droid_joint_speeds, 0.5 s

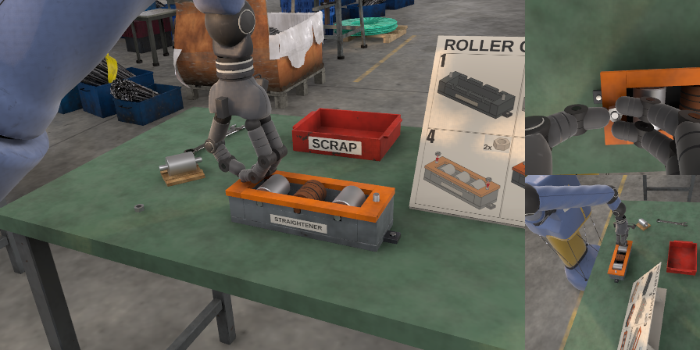R joints 136 25 -129 124 -54 26 -96, 619 -93 921, 0 0 -100, 16 -99 0, 3, tips 0 -15 158, 15 13 160, -15 10 159. Torso joints 514. Base. Camera 63 -713 1306, 63 65 -42, 69 -72 -8

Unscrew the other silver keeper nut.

[0.09, -0.06, -0.13, 0.01, 0.15, 0.02, -1.83, 1.00, 0.000, 0.000, 0.000, 0.000, 0.000, 0.000, 0.000, 0.000, 0.000, 0.000, 0.000, 0.000, 0.000]
